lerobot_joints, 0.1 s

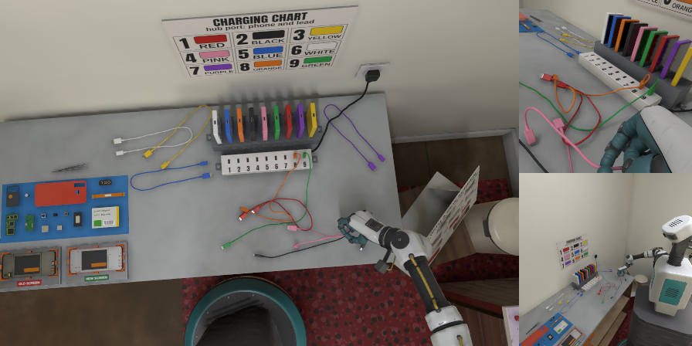R joints -24 77 85 135 -42 -49, 339 -464 904, -3 44 -90, 96 27 10, 0, tips 19 39 105, 19 51 107, 7 45 63, -10 43 56, -22 42 51. Torso joints 430. Base. Camera 399 -235 2091, 16 -5 -99, -34 -94 -1
{"j1.pos": -24.4, "j2.pos": 76.9, "j3.pos": 85.4, "j4.pos": 135.1, "j5.pos": -42.3, "j6.pos": -49.2, "grip.pos": 0, "thumb_x.pos": 18.6, "thumb_y.pos": 39.4, "thumb_z.pos": 105.4, "index_x.pos": 19.3, "index_y.pos": 50.6, "index_z.pos": 107.2, "middle_x.pos": 6.6, "middle_y.pos": 44.9, "middle_z.pos": 62.7, "ring_x.pos": -9.8, "ring_y.pos": 42.6, "ring_z.pos": 55.9, "little_x.pos": -22.1, "little_y.pos": 41.6, "little_z.pos": 50.9, "t1.pos": 430.4, "forward.pos": 0.0, "left.pos": 0.0, "turn_left.pos": 0.0}

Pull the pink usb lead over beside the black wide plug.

{"j1.pos": -24.7, "j2.pos": 73.5, "j3.pos": 79.5, "j4.pos": 130.6, "j5.pos": -40.2, "j6.pos": -51.0, "grip.pos": 0, "thumb_x.pos": 19.2, "thumb_y.pos": 51.0, "thumb_z.pos": 99.1, "index_x.pos": 22.0, "index_y.pos": 38.7, "index_z.pos": 98.9, "middle_x.pos": 6.6, "middle_y.pos": 44.2, "middle_z.pos": 63.2, "ring_x.pos": -9.9, "ring_y.pos": 42.5, "ring_z.pos": 55.9, "little_x.pos": -21.6, "little_y.pos": 41.3, "little_z.pos": 51.1, "t1.pos": 430.4, "forward.pos": 0.0, "left.pos": 0.0, "turn_left.pos": 0.0}
